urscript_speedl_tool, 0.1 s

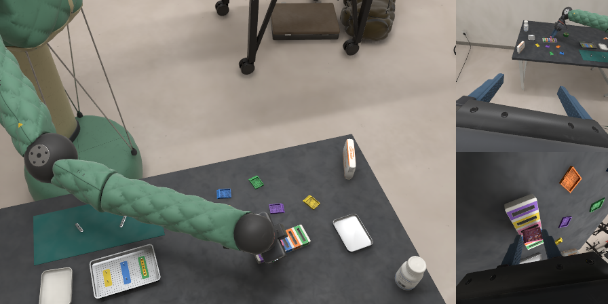R 123 1085 552, 33 87 37, -37 -24 90, 39. L 111 812 1308, 23 54 -81, -97 13 -19, 110. Camera 1135, 0 79 61, 100 0 0

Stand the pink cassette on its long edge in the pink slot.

speedl(in_tool([0.009, 0.002, 0.005, 0.32, -0.15, -0.15]), a=5) # right
rq_move(187) # right
speedl(in_tool([-0.003, -0.004, 0.005, 0.00, 0.00, 0.00]), a=5) # left
rq_move(0) # left
